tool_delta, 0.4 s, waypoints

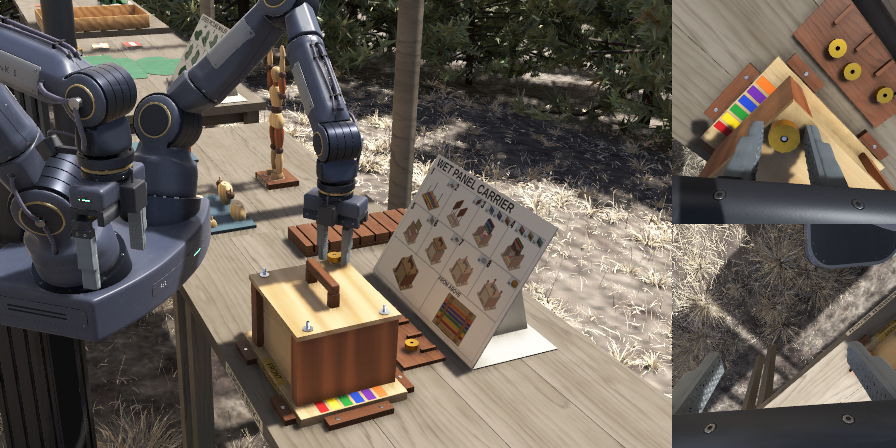R -281 488 961, 0 100 0, 27 0 96, 110. L 12 676 1368, 0 100 0, 91 0 -42, 35. Base. Camera 1629, 1 41 91, 100 -2 0

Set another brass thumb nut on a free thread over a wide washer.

R500500500 L507517460500500514497 B500500500
